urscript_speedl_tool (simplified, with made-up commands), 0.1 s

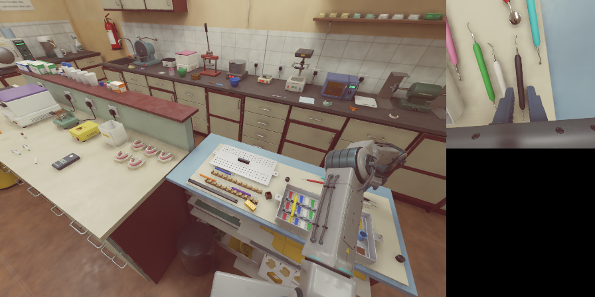R 646 668 497, 0 100 0, 57 0 82, 19. Base. Camera 724, 0 64 77, 100 0 0

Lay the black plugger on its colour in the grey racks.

speedl(in_tool([0.004, 0.003, 0.072, 0.00, 0.00, 0.00]), a=5)
rq_move(212)
set_base([0.000, 0.000, 0.00])
